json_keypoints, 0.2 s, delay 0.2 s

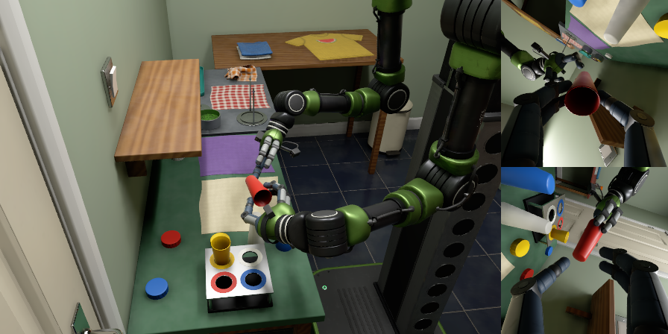R 445 30 192, 41 91 -11, -30 25 92, 43, tips 0 -31 146, 12 30 147, -12 29 147. L 459 143 194, 16 -97 -17, 88 21 -43, 34, tips 0 25 145, 12 -26 147, -12 -26 147. Base. Camera 563 869 800, -9 -81 -58, -99 12 -1
{"right": {"points": [396.5, -78.9, 205.6, 454.5, 22.2, 163.2, 435.7, 37.7, 221.1], "thumb": [0.0, -30.5, 145.6], "index": [11.5, 29.8, 147.0], "middle": [-11.5, 29.0, 146.7]}, "left": {"points": [439.7, 259.8, 214.3, 482.1, 148.7, 183.1, 435.1, 137.2, 205.9], "thumb": [0.0, 24.6, 145.0], "index": [11.5, -25.9, 146.5], "middle": [-11.5, -26.1, 146.6]}, "base": [0.0, 0.0, 0.000]}

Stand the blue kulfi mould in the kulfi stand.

{"right": {"points": [388.0, -60.6, 216.4, 442.2, 26.9, 143.9, 409.1, 62.6, 202.2], "thumb": [0.0, -36.4, 145.5], "index": [11.5, 36.0, 146.9], "middle": [-11.5, 35.9, 146.6]}, "left": {"points": [456.2, 293.5, 245.5, 486.8, 196.6, 178.7, 453.2, 183.7, 193.3], "thumb": [0.0, 11.6, 140.8], "index": [11.5, -15.0, 143.6], "middle": [-11.5, -15.2, 143.7]}}
